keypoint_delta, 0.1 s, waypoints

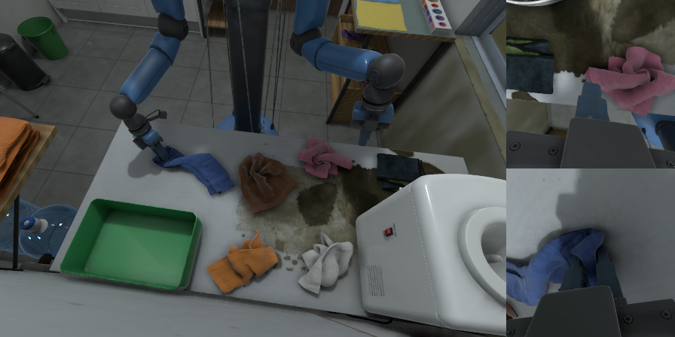R -326 772 452, 27 94 -19, -77 34 55, 18. L 349 587 402, 15 97 -20, -94 20 29, 0. Base. Camera 1540, 2 89 46, 100 -2 0

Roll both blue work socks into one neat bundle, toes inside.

R499501501492504507512496492 L500500499499500503499500502 B500500500
